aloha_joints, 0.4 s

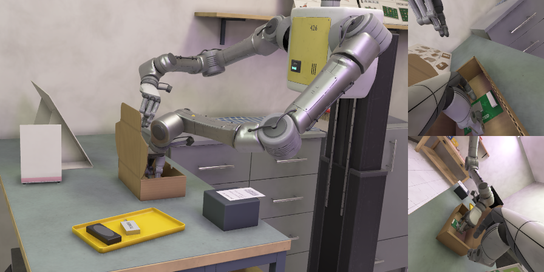R joints 24 65 -30 113 98 -49 -62, 583 -272 173, 32 19 -93, 4 97 22, 15, tips 15 29 134, 17 72 136, 7 47 80, -11 44 72. L joints 42 11 -53 79 55 -59 -29, 606 -95 13, 5 0 -100, -11 99 0, 15, tips 16 -29 122, 18 -73 124, 7 -47 79, -11 -44 70. Torso joints 861. Base. Camera 1051 1382 522, -38 -90 -22, -93 37 6
[0.737, 0.199, -0.922, 1.372, 0.959, -1.028, -0.512, 0.15, 0.016, -0.029, 0.122, 0.018, -0.073, 0.124, 0.007, -0.047, 0.079, -0.011, -0.044, 0.070, 0.420, 1.128, -0.519, 1.973, 1.709, -0.860, -1.079, 0.14, 0.015, 0.029, 0.134, 0.017, 0.072, 0.136, 0.007, 0.047, 0.080, -0.011, 0.044, 0.072, 0.861, 0.000, 0.000, 0.000]

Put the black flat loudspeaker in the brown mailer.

[0.779, 0.247, -0.883, 1.529, 0.967, -1.147, -0.405, 0.15, 0.016, -0.029, 0.122, 0.018, -0.073, 0.124, 0.007, -0.047, 0.080, -0.011, -0.044, 0.071, 0.420, 1.128, -0.518, 1.973, 1.709, -0.860, -1.079, 0.14, 0.016, 0.028, 0.134, 0.017, 0.072, 0.136, 0.007, 0.047, 0.080, -0.011, 0.044, 0.072, 0.861, 0.000, 0.000, 0.000]
